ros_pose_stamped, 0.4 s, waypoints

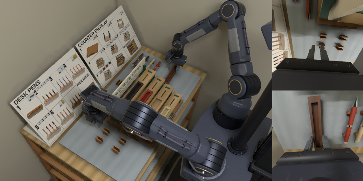R 453 -331 859, 0 0 -100, 100 4 0, 30. L 574 247 944, 0 0 -100, -100 0 0, 18. Base. Camera 67 712 2058, 32 -52 -79, -84 -54 1
right_pose: {position: {x: 0.4531, y: -0.3309, z: 0.8586}, orientation: {x: 0.694, y: 0.720, z: 0.000, w: 0.000}}
right_gripper: {position: 0.0300}
left_pose: {position: {x: 0.5736, y: 0.2468, z: 0.9442}, orientation: {x: 0.706, y: -0.708, z: 0.001, w: 0.001}}
left_gripper: {position: 0.0184}
base: {forward: 0.0000, left: 0.0000, turn_left: 0.000}

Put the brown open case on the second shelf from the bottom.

right_pose: {position: {x: 0.4531, y: -0.3309, z: 0.8706}, orientation: {x: 0.695, y: 0.719, z: 0.000, w: 0.001}}
right_gripper: {position: 0.0000}
left_pose: {position: {x: 0.5736, y: 0.2475, z: 0.9439}, orientation: {x: 0.706, y: -0.708, z: 0.000, w: 0.000}}
base: {forward: 0.0000, left: -0.0001, turn_left: 0.000}
